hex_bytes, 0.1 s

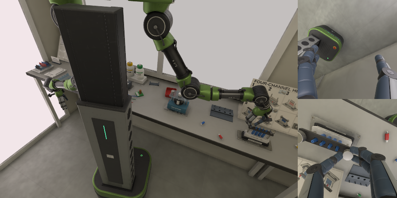R 652 690 645, 0 100 0, -100 0 -3, 15, tips 0 -18 144, 12 14 146, -12 15 146. L -684 898 1030, 23 97 -8, -30 15 94, 126, tips 0 75 145, 12 -74 147, -12 -74 147. Base. Camera 1663, 2 63 78, 100 -4 0

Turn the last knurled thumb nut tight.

7FA8007FF7FD80259DDDB8007D7808800823807800822808800800800800800800000800800800800800800800800800800800800
